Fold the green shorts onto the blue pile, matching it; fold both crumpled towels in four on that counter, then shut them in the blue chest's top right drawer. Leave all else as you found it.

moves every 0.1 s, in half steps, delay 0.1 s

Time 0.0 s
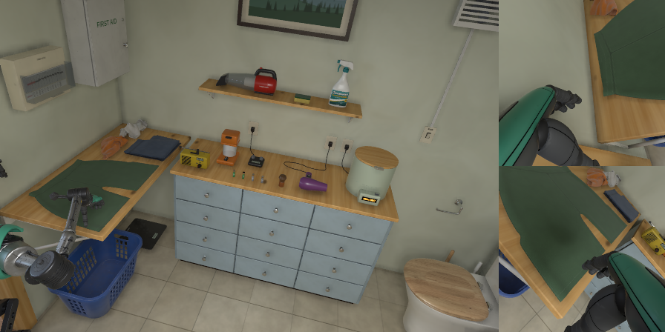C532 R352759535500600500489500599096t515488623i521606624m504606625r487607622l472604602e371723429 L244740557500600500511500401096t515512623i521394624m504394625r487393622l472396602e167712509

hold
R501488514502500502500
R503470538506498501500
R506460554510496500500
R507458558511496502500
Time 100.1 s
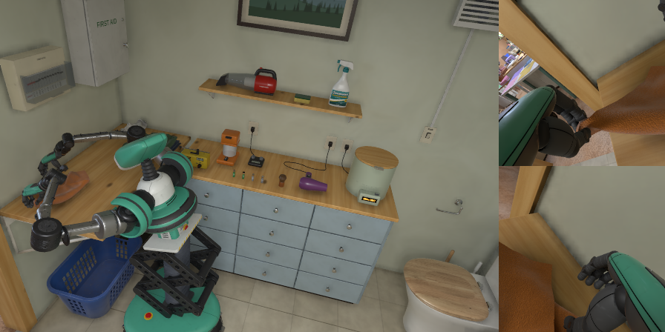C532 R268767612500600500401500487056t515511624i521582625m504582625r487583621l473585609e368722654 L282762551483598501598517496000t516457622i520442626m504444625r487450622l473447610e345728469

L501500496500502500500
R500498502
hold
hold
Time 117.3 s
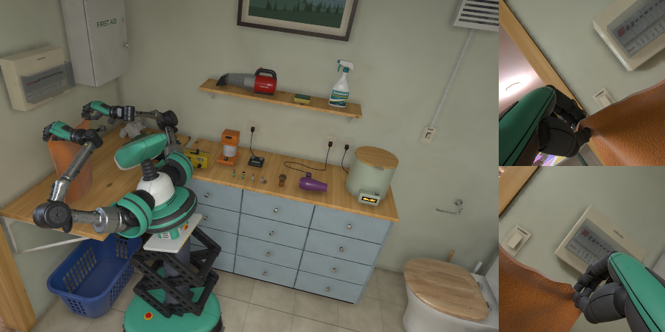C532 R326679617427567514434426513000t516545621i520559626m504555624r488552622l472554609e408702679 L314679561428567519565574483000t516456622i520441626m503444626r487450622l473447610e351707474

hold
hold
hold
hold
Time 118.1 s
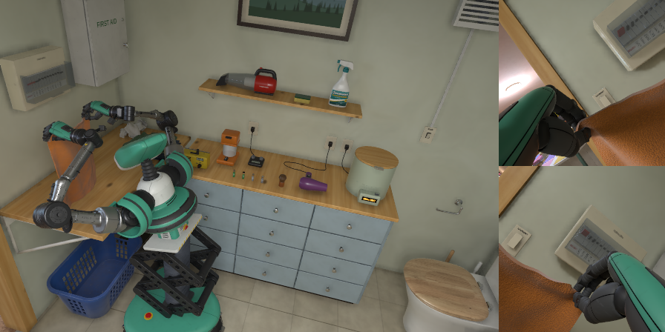C532 R326679617427567514434426513000t516545621i520559626m504555624r488552622l472554609e408702679 L314679561428567519565574483000t516456622i520441626m503444626r487450622l473447610e351707474

hold
hold
hold
hold
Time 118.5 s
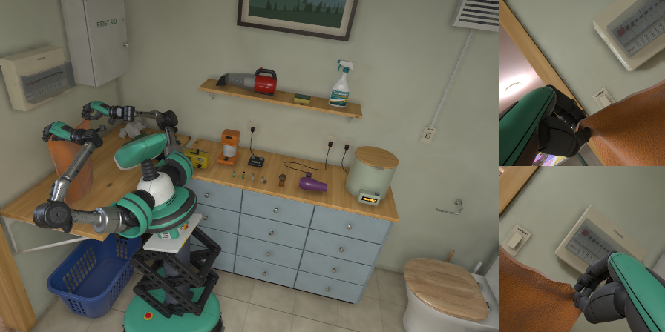C532 R326679617427567514434426513000t516545621i520559626m504555624r488552622l472554609e408702679 L314679561428567519565574483000t516456622i520441626m503444626r487450622l473447610e351707474

hold
hold
hold
hold
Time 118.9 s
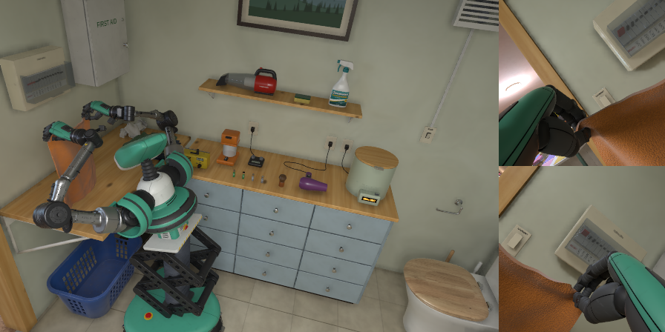C532 R326679617427567514434426513000t516545621i520559626m504555624r488552622l472554609e408702679 L314679561428567519565574483000t516456622i520441626m503444626r487450622l473447610e351707474

hold
hold
hold
hold
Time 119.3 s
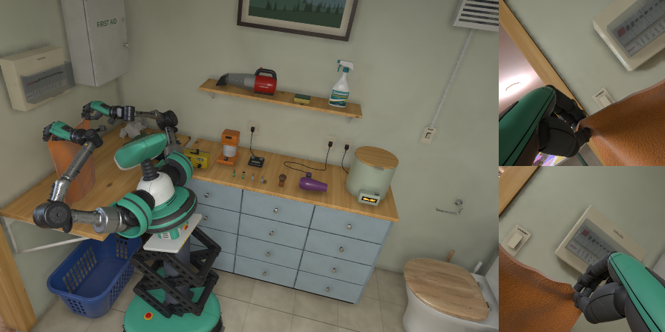C532 R326679617427567514434426513000t516545621i520559626m504555624r488552622l472554609e408702679 L314679561428567519565574483000t516456622i520441626m503444626r487450622l473447610e351707474

hold
hold
hold
hold
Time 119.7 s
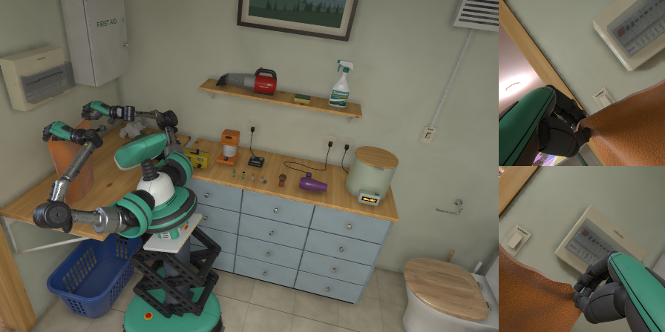C532 R326679617427567514434426513000t516545621i520559626m504555624r488552622l472554609e408702679 L314679561428567519565574483000t516456622i520441626m503444626r487450622l473447610e351707474

hold
hold
hold
R500502500 L500502500
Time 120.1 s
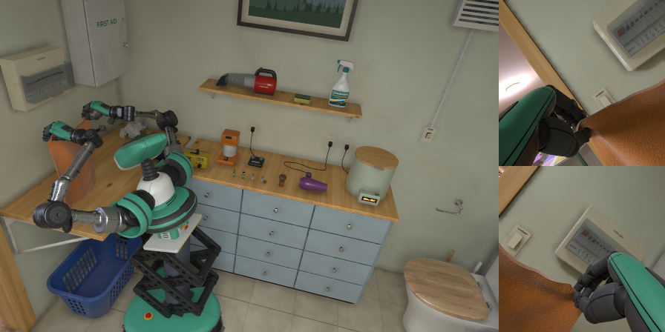C532 R326679617427567514434426513000t516545621i520559626m504555624r488552622l472554609e408702679 L314679561428567519565574483000t516456622i520441626m503444626r487450622l473447610e351707474

R496510501500500498500 L496510499
R491520504 L491520496500500498500
R487524505499500496500 L485524497499500494500
R483522506499500494500 L482522500499500494500
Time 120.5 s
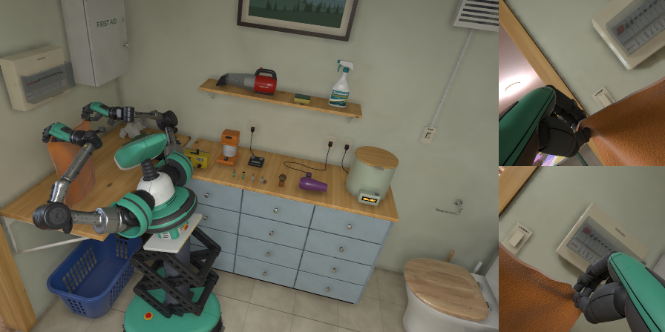C532 R324683617428568514433427513000t516545621i520559626m504555624r488552622l472554609e408703680 L312683561430569519566573483000t516456622i520441626m503444626r487450622l473447610e351709473

R477516507 L476516503499500496500
R473512506499500496500 L473512506499500496500
R467510508499500496500 L467510508499500496500
R461508509499500496500 L461508509499500496500
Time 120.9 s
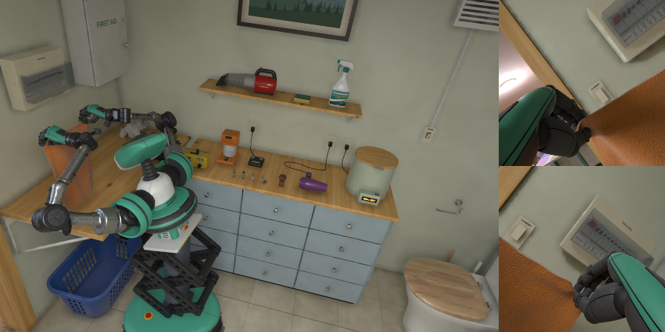C532 R318687619431571513430430513000t516545621i520559626m504555624r488552622l472554609e405705679 L306686562432571518569570482000t516456622i520441626m503444626r487450622l473447610e349711474

R457508510499500496500 L457508510499500496500
R455508510499500496500e484500491 L455508510499500496500
R455510510499500496500e486500493 L455510510499500496500
R457512510499500496500 L457514510499500496500
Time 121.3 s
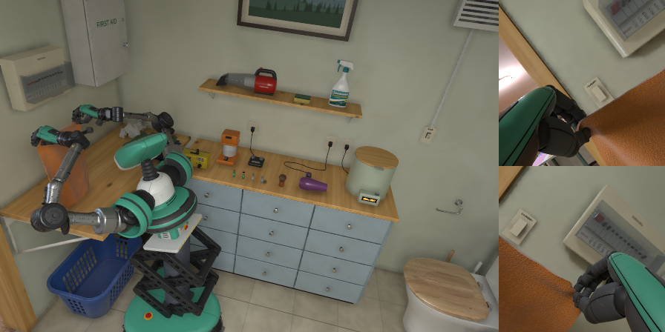C532 R309689621433574513428432514000t516545621i520559626m504555624r488552622l472554609e401705678 L296689564435574517571568481000t516456622i520441626m503444626r487450622l473447610e346712476

R459520509499500496500 L460520511499500496500e494502508
R457526510499500494500 L459524509499500496500
R458532512499500494500 L459530509499500494500
R459538509499500496500 L459540509499500494500
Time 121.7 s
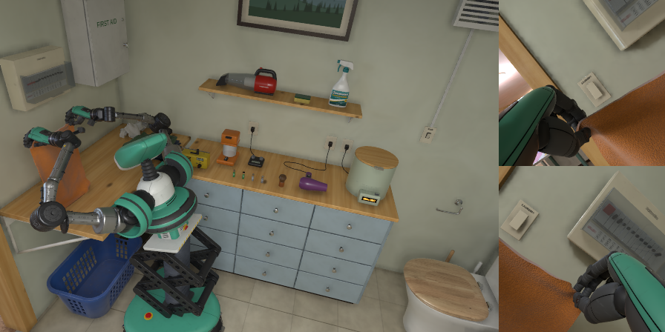C532 R300693623437576512425435515000t516545621i520559626m504555624r488552622l472554609e396708677 L288693566437576516573565481000t516456622i520441626m503444625r487450622l473447610e344713478

R461542509499500496500 L459542509499500494500
R461542509499500494500e485510497 L461540509499500496500
R463540508499500494500 L463540508499500496500
R465538508499500496500 L465540508499500496500
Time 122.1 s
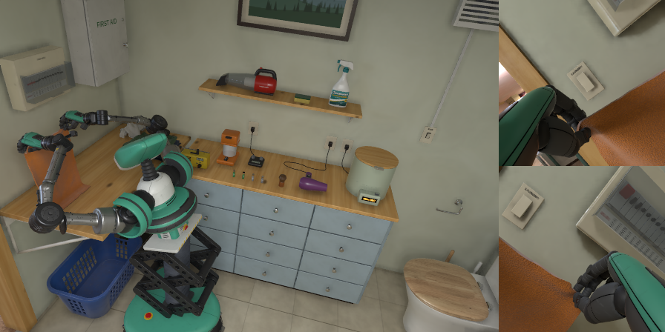C532 R292703625440579511422439515000t516545622i520559626m504555624r488552622l472554609e393710676 L279703568440579516576562480000t516456622i520441626m503444625r487450622l473447610e341716479

R467542508499500496500 L467540508499500496500
R467540508499500496500 L467540508499500496500
R467540508499500496500 L467540508499500496500
R471538507499500496500 L473538506499500496500
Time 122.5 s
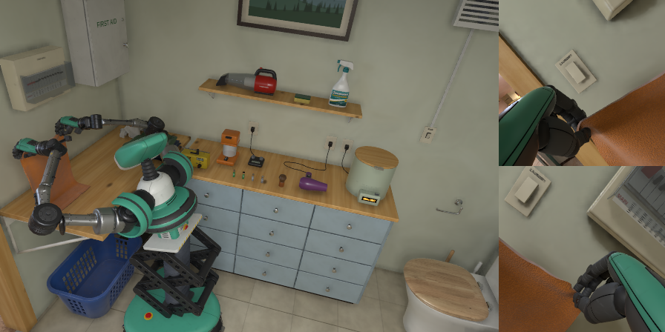C532 R283713627443581511420442515000t516545622i520559626m504555624r488552622l472554609e389714676 L270713570443581515578558479000t516456622i520441626m503444625r487450622l473447610e339719481

R485522506 L484524504
R496506501
hold
hold
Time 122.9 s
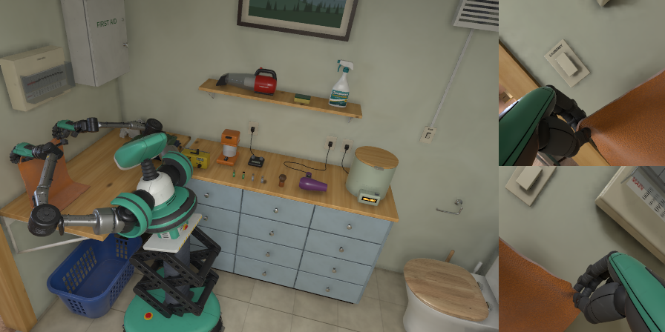C532 R281716627444582511419443516000t516545622i520559626m504555624r488552622l472554609e388716675 L268716570444582514579558479000t516457622i520441626m503444625r487450622l473447610e338721481

hold
hold
hold
hold
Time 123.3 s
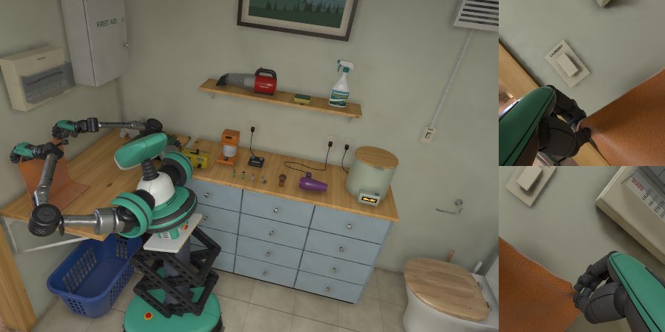C532 R281716627444582511419443516000t516545622i520559626m504555624r488552622l472554609e388716675 L268716570444582514579558479000t516457622i520441626m503444625r487450622l473447610e338721481

hold
hold
hold
hold
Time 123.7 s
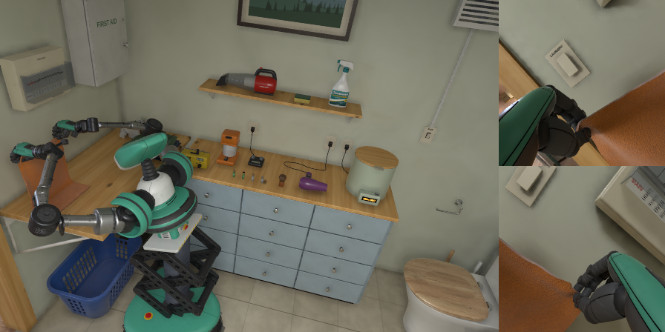C532 R281716627444582511420443516000t516545622i520559626m504555624r488552622l472554609e388716675 L268716570444582514579558479000t516457622i520441626m503444625r487450622l473447610e338721481

hold
hold
hold
hold
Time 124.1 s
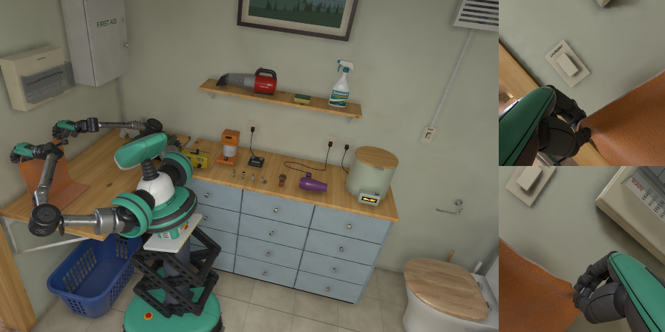C532 R281716627444582511420443516000t516545622i520559626m504555624r488552622l472554609e388716675 L268716570444582514579558479000t516457622i520441626m503444625r487450622l473447610e338721481

hold
hold
hold
hold
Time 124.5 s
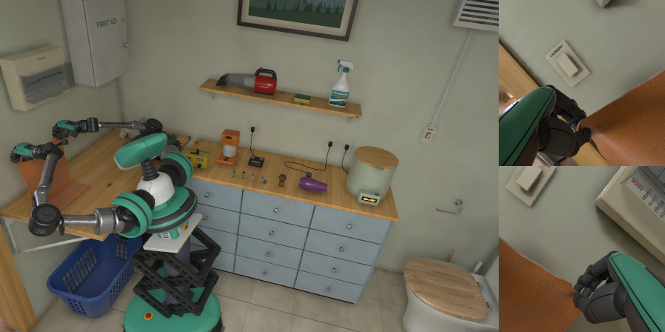C532 R281716627444582511420443516000t516545622i520559626m504555624r488552622l472554609e388716675 L268716570444582514579558479000t516457622i520441626m503444625r487450622l473447610e338721481

hold
hold
R479510505e494498493 L479510505500500498500e497498505
R459524509500500498500 L457522510499500496500e491502514
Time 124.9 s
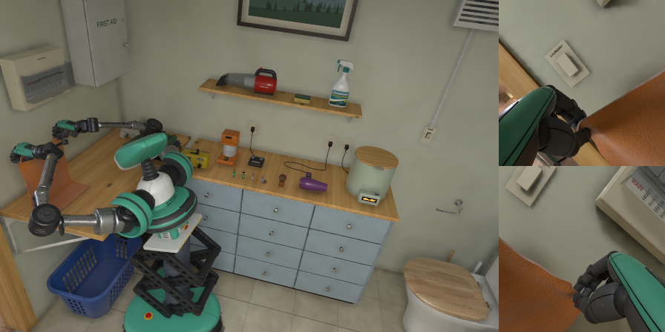C532 R280716627444582511420443516000t516545622i520559626m504555624r488552622l472554609e387715675 L268716571444582514579558479000t516457622i520441626m503444625r487450622l473447610e338720482

R454532513499500496500 L453532511499500496500e489506515
R460534511499500496500 L461534509499500496500
R471532507500500498500 L473530506
R481536504500500498500 L481536504500500498500
